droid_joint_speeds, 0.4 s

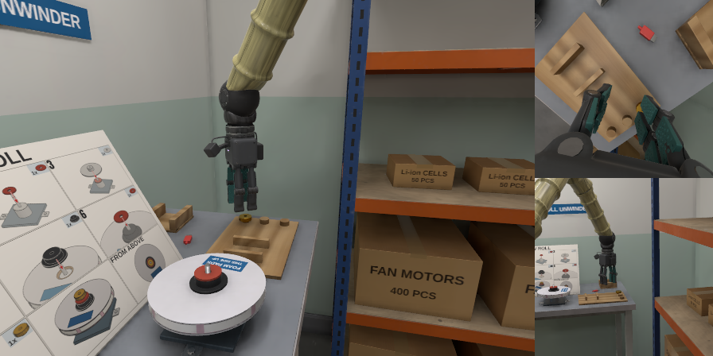R joints 132 -1 -3 93 5 -39 111, 808 -240 90, 0 1 -100, 90 -44 -1, 50. Torso joints 600. Base. Camera 275 220 347, 67 -69 -28, -72 -70 0

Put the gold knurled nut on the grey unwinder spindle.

[-0.15, 0.10, -0.08, -0.27, 0.00, -0.13, 0.08, 0.58, 0.002, 0.000, 0.000, 0.000]
